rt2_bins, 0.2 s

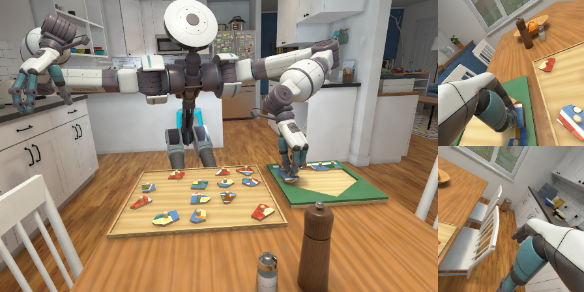R 519 -537 313, 0 0 -100, 82 -57 0, 119, tips 21 -14 152, 30 130 154, 6 130 155. L 745 189 57, -1 0 -100, -99 -11 1, 0, tips 21 -42 153, 24 -69 155, 9 -55 79. Base. Camera 1424 -269 407, -91 28 -31, 30 95 -4

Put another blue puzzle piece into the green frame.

0 128 128 128 128 128 128 0 128 128 128 128 128 128 128 128 128 129 128 125 128 128 128 255 128 128 128 128 128 128 128 128 128 128 128 128
